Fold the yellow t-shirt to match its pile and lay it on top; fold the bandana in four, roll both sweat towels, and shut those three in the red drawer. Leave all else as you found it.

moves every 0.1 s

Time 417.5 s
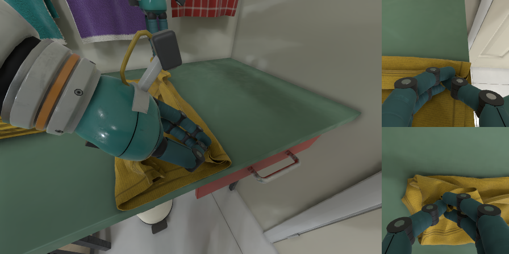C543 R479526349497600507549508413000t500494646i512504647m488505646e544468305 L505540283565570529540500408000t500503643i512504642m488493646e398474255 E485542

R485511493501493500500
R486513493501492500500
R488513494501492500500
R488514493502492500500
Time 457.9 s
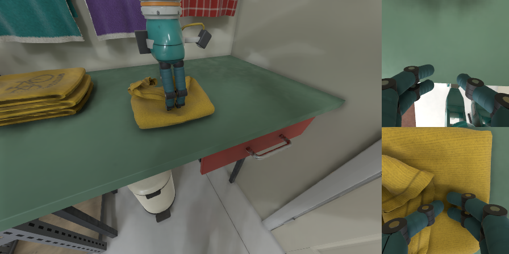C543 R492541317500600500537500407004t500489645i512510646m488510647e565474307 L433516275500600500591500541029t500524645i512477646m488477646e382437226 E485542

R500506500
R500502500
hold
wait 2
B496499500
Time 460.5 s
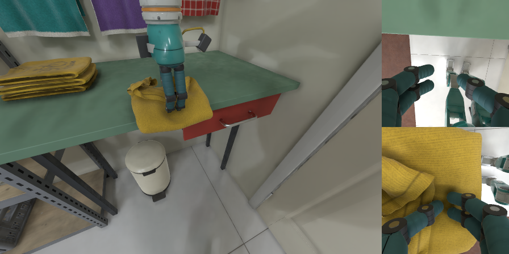C543 R492542316499600500537501407004t500489646i512510647m488509646e566475307 L433516275500600500591500541029t500524645i512477646m488477646e382437226 E485542

R503489495505499502500
R502485496505499502500t500501500
R501483497504499502500
R501483498504499501500m500501501
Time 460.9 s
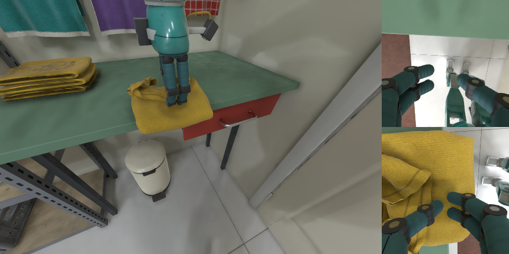C543 R493536315496600507539508408004t500489646i512510647m488509646e569472307 L433516275500600500591500541029t500524645i512477646m488477646e382437226 E485542

R501487499
hold
hold
hold
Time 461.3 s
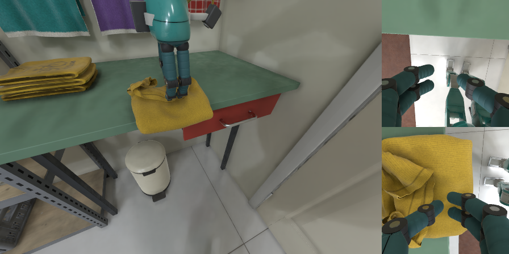C543 R493533314496599509539510409004t500489646i512510647m488510647e569470307 L433516275500600500591500541029t500524645i512477646m488477646e382437226 E485542

hold
R501498498503500502500t500495500i500505500m500505500
R502495495506500503500t500486500i500513500m500513500
R503494494507500503500t500479500i500519500m500519500
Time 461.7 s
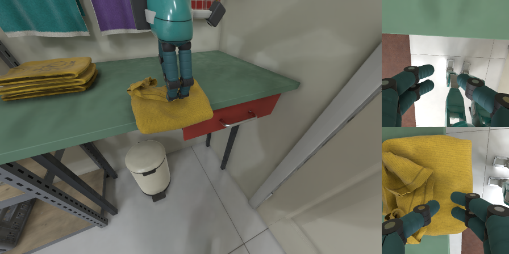C543 R493531313493599515539517409021t500480646i512518647m488518647e571469307 L433516275500600500591500541029t500524645i512477646m488477646e382437226 E485542

R503495494507500503500t500476500i500522500m500525500
R502497495507500503500t500474500i500526500m500525500
R502497495507500503500t500476499i500526499m500525499
R503497495507499503500m500517499
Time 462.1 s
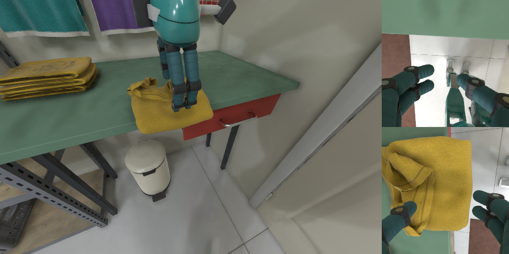C543 R494529311489596526538528412081t500450646i512548647m488548647e574468307 L433516275500600500591500541029t500524645i512477646m488477646e382437226 E485542

R503498495507499503500i500510499
R503499494507500503500t500497500
R503499494507500503500
R502499495507500503500
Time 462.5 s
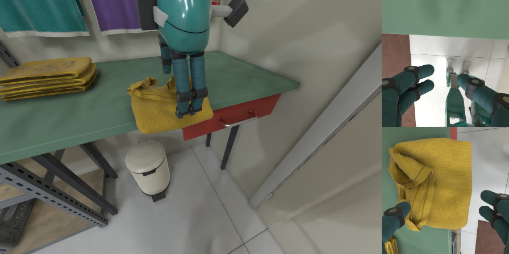C543 R495529309484592536537539416092t500445645i512554646m488554647e576468307 L433516275500600500591500541029t500524645i512477646m488477646e382437226 E485542

R502500495507500503500
R502500495507500503500
R502500496507499503500
R502500496507499502500
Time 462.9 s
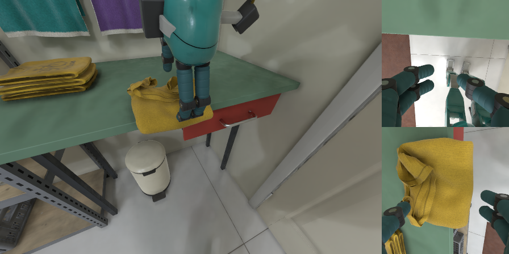C543 R496528307480587545535550421092t500444645i512554646m488554647e578469306 L433516275500600500591500541029t500524645i512477646m488477646e382437226 E485542

R502501495507500503500
R502502495507500503500
R502503496506500503500
R502503496506500503500
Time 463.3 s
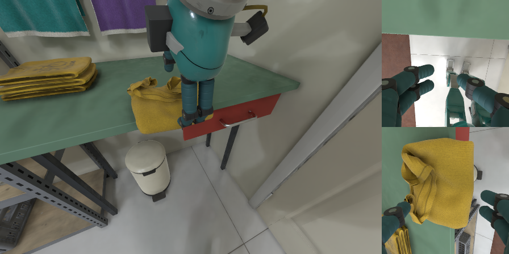C543 R497529305476581554533559426092t500444645i512554646m488554647e578472306 L433516275500600500591500541029t500524645i512477646m488477646e382437226 E485542

R502503496507500503500
R502505496507500503500
R502506496507500503500
R501506495507500503500
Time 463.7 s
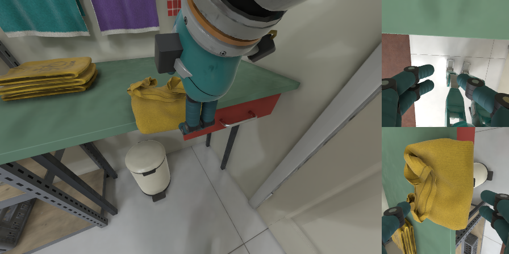C543 R498531304472573562530568433092t500444645i512554646m488554646e577476306 L433516275500600500591500541029t500524645i512477646m488477646e382437226 E485542

R501506496507500503500
R501507496507500503500
R502508496507500503500
R502508496507500504500e496511498
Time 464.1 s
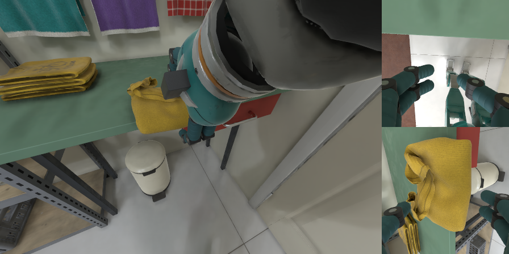C543 R499534302469565569527576441092t500444645i512554646m488554646e576481305 L433516275500600500591500541029t500524645i512477646m488477646e382437226 E485542

R502508497507500504500
R501509497507501503500
R501509496506501503500
R501506497504500502500
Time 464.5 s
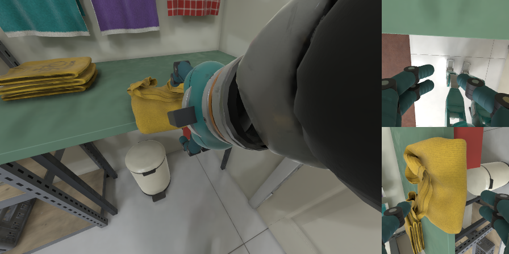C543 R499538301466556575522583448092t500445645i512554646m488554646e574487304 L433516275500600500591500541029t500524645i512477646m488477646e382437226 E485542

hold
hold
hold
R498503504t500503500i500498500m500498500
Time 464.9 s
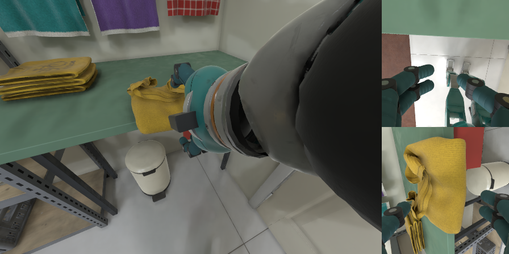C543 R499538301466556576523583449092t500445645i512554646m488554646e574488304 L433516275500600500591500541029t500524645i512477646m488477646e382437226 E485542

R496507508
R495508510
R495508510
R495507510
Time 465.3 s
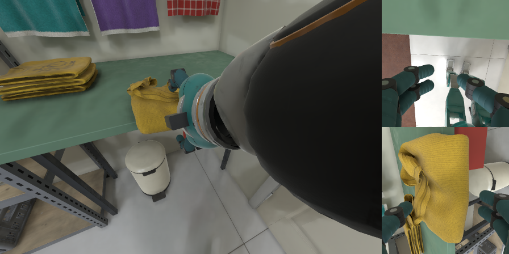C543 R497541305466556576523583449088t500447645i512552646m488552646e574488304 L433516275500600500591500541029t500524645i512477646m488477646e382437226 E485542

R495506510
R495504511
R495503512
R495502512
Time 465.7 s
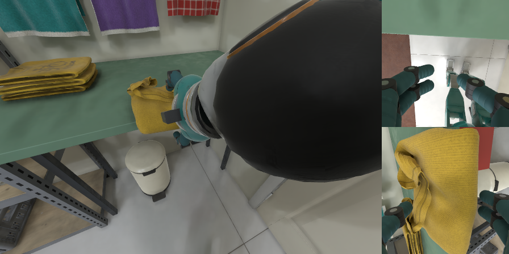C543 R495543310466556576523583449088t500447645i512552646m488552646e574487304 L433516275500600500591500541029t500524645i512477646m488477646e382437226 E485542

R495501511
R497501507
hold
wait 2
Rt500503500i500494500m500495500
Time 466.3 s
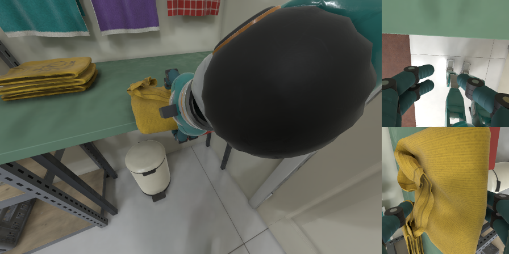C543 R494544313466556576523583449088t500447645i512552646m488552646e574487304 L433516275500600500591500541029t500524645i512477646m488477646e382437226 E485542

hold
Rt500503500i500494500m500495500
Rt500503500i500494500m500495500
Ri500494500m500495500
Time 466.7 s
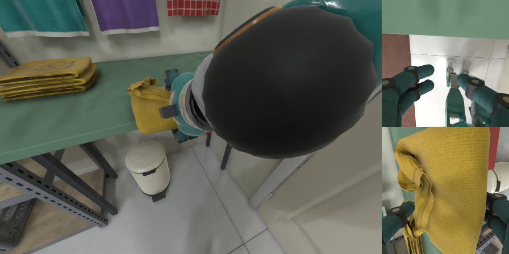C543 R494544313466556576523583449078t500451645i512545646m488546646e574487304 L433516275500600500591500541029t500524645i512477646m488477646e382437226 E485542

Rt500503500i500495500m500495500
Rt500503500i500495500m500495500
Rt500504500i500495500m500495500
Rt500504500i500495500m500495500
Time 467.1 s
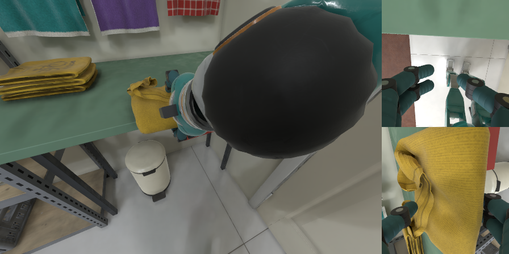C543 R494544313466556576523583449067t500455645i512538646m488540646e574487304 L433516275500600500591500541029t500524645i512477646m488477646e382437226 E485542

Rt500505500i500495500m500495500
Rt500505500i500495500m500495500
Rt500505500i500495500m500495500
Rt500505500i500495500m500495500
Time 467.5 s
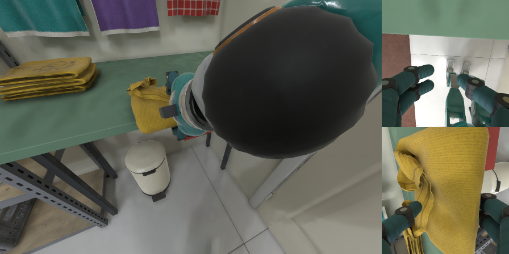C543 R494544313466556576523583449056t500461645i512533646m488534646e574487304 L433516275500600500591500541029t500524645i512477646m488477646e382437226 E485542

Rt500505500i500495500m500495500
Rt500505500i500495500m500495500
Rt500505500i500495500m500495500
Rt500505500i500495500m500495500
